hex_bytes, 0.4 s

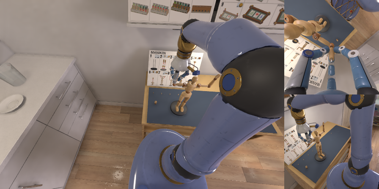R 184 451 416, 3 100 -2, -100 3 -3, 13, tips 0 -15 146, 13 7 146, -12 7 146. Base. Camera 790, 0 82 57, 100 0 0

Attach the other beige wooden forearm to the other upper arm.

80080182D800800800FFF800800800800800800800800800800800800
